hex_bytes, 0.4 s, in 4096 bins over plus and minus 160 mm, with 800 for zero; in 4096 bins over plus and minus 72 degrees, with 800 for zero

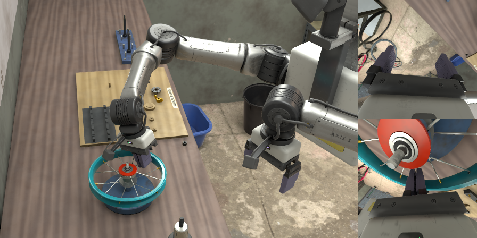R -59 894 997, 27 96 -7, -80 27 53, 2. L 230 690 748, 0 100 0, -64 0 77, 94. Base. Camera 1830, 3 60 80, 100 -5 0

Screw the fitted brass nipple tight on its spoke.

8028127F993680A798E6F800800800800800800000800800800
